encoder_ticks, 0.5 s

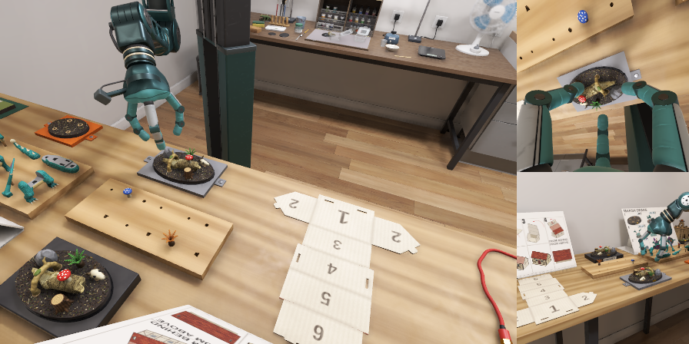R joints -62 -7 126 14 -71 170, 203 316 102, -3 17 -99, -26 -95 -15, 65, tips 0 -41 152, 35 20 152, -35 20 153. Torso joints 783. Base. Camera 307 887 477, -42 -62 -66, -85 52 5
1345,1964,3478,2204,1238,3980,65,0,-41,152,35,20,152,-35,20,153,783,0,0,2048

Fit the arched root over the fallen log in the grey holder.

1373,1900,3630,2230,1199,3977,65,0,-41,152,36,20,152,-35,21,152,783,0,0,2048
